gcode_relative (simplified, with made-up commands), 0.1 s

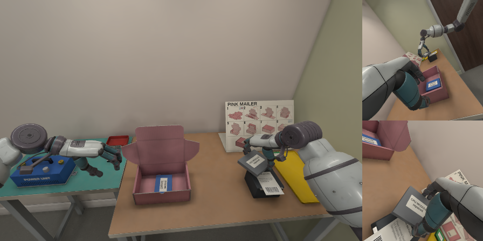R 781 -245 141, 15 -16 -98, 73 69 0, 97, tips 22 -1 154, 30 117 155, 6 117 154. L 567 359 200, 15 -32 -94, -39 85 -35, 50, tips 21 -23 153, 30 -93 154, 6 -93 155. Base. Head 9 32. Camera 193 14 686, 83 14 -53, 16 -99 0

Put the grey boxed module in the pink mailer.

T1 G91 G1 X-9.3 Y22.9 Z-0.2 A-0.1 B0.0 C4.1 S82.3
